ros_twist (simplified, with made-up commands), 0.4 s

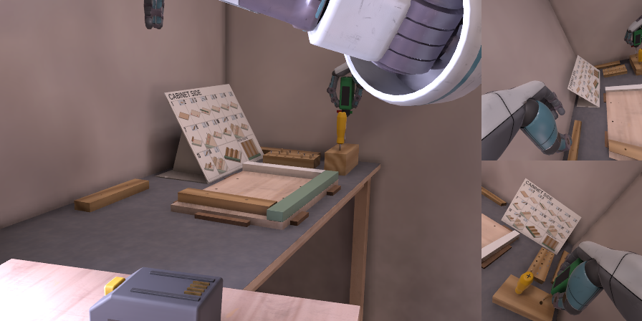R 818 -456 1071, 1 0 -100, 88 47 1, 36, tips 22 28 153, 31 83 155, 7 85 155. L 732 277 1314, 0 1 -100, -91 41 0, 46, tips 21 -25 153, 29 -91 154, 6 -92 155. Base. Camera -450 855 1259, 80 -56 -21, -57 -82 0

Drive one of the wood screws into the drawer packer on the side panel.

right_twist: {linear: {x: 0.122, y: 0.169, z: -0.003}, angular: {x: 0.01, y: 0.01, z: 0.43}}
right_gripper: {position: 0.021}
right_thumb: {thumb_x: 0.000, thumb_y: 0.000, thumb_z: 0.000}
right_index: {index_x: 0.000, index_y: 0.000, index_z: 0.000}
right_middle: {middle_x: 0.000, middle_y: 0.000, middle_z: 0.000}
left_twist: {linear: {x: 0.000, y: 0.000, z: 0.000}, angular: {x: 0.00, y: 0.00, z: 0.00}}
left_gripper: {position: 0.047}
left_thumb: {thumb_x: 0.000, thumb_y: 0.000, thumb_z: 0.000}
left_index: {index_x: 0.000, index_y: 0.000, index_z: 0.000}
left_middle: {middle_x: 0.000, middle_y: 0.000, middle_z: 0.000}
cmd_vel: {linear: {x: 0.000, y: 0.000}, angular: {z: 0.000}}
